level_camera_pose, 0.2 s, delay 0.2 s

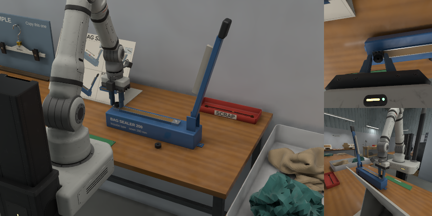R -198 903 1643, 0 100 -1, 86 0 -51, 33. Base. Camera 1803, -1 49 87, 100 1 0
R451726661500600499586500449033 B500500500

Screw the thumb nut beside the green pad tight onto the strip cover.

R451726661500600499586500449017
